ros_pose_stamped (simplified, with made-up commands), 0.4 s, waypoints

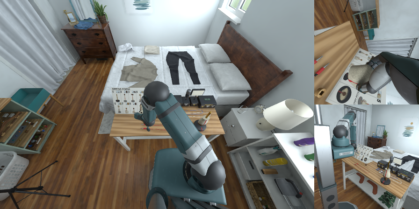R 455 377 204, 64 -4 -77, 7 100 1, 46, tips 15 14 124, 22 76 126, 3 74 125. Base. Head 7 55. Camera 12 182 1019, 58 7 -81, 12 -99 0
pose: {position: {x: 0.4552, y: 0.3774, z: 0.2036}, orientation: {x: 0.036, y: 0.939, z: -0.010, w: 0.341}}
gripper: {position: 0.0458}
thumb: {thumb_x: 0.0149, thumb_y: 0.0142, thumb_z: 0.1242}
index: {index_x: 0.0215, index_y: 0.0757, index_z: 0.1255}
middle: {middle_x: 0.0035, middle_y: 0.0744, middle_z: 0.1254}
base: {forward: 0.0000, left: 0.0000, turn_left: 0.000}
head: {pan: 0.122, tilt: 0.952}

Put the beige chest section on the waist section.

pose: {position: {x: 0.4693, y: 0.2291, z: 0.2573}, orientation: {x: 0.148, y: 0.929, z: -0.053, w: 0.336}}
gripper: {position: 0.0308}
thumb: {thumb_x: 0.0155, thumb_y: 0.0211, thumb_z: 0.1235}
index: {index_x: 0.0205, index_y: 0.0695, index_z: 0.1252}
middle: {middle_x: 0.0037, middle_y: 0.0738, middle_z: 0.1248}
base: {forward: -0.0001, left: 0.0000, turn_left: 0.000}
